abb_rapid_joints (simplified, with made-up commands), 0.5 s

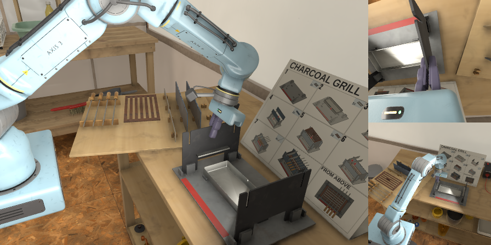R joints 21 46 9 80 -37 88 -34, 575 -162 119, -34 0 -94, 0 100 0, 2. Torso joints 425. Base. Camera 209 -739 510, 39 79 -47, 90 -44 1
MoveAbsJ [20.8,46.4,8.9,80.2,-36.9,87.7,-34.0], v10, fine, tool0;
g_MoveTo 2.5;
Set_torso [425.2];
Set_base [0.0,0.0,0.0];

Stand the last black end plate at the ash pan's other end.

MoveAbsJ [20.8,46.5,8.9,80.2,-36.9,87.6,-33.9], v10, fine, tool0;
g_MoveTo 18.0;
Set_base [-0.1,0.0,0.0];
